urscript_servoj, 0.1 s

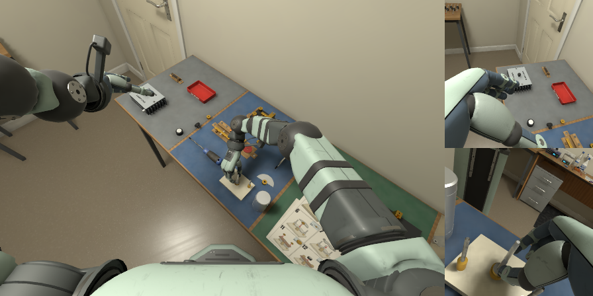R joints 82 -8 13 42 -30 -80 -90, 420 -50 56, -31 -26 -91, -73 68 5, 11, tips 13 23 104, 13 57 105, 5 36 62, -8 34 55. L joints 156 51 51 136 63 13 62, 485 199 433, 51 -58 -63, -62 -76 19, 81, tips 13 10 103, 18 -89 104, 3 -89 105, -11 -90 102. Torso joints 831. Base. Head 0 58. Camera 124 2 747, 53 0 -85, 0 -100 0
servoj([1.4321, -0.1345, 0.2337, 0.7340, -0.5252, -1.3989, -1.5764]) # right
rq_move(219) # right
set_thumb([0.013, 0.023, 0.104]) # right
set_index([0.013, 0.057, 0.105]) # right
set_middle([0.005, 0.036, 0.062]) # right
set_ring([-0.008, 0.034, 0.055]) # right
servoj([2.7181, 0.8877, 0.8955, 2.3734, 1.1068, 0.2257, 1.0792]) # left
rq_move(0) # left
set_thumb([0.013, 0.010, 0.103]) # left
set_index([0.018, -0.089, 0.104]) # left
set_middle([0.003, -0.089, 0.105]) # left
set_ring([-0.011, -0.090, 0.102]) # left
set_torso([0.831])
set_base([0.000, 0.000, 0.0000])
set_head([0.0006, 1.0134])

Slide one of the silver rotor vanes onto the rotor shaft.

servoj([1.5138, -0.1291, 0.2572, 0.8045, -0.5418, -1.4074, -1.5398]) # right
rq_move(220) # right
set_thumb([0.013, 0.022, 0.104]) # right
set_ring([-0.008, 0.033, 0.056]) # right
set_base([0.000, 0.000, 0.0003])
set_head([-0.0015, 1.0109])
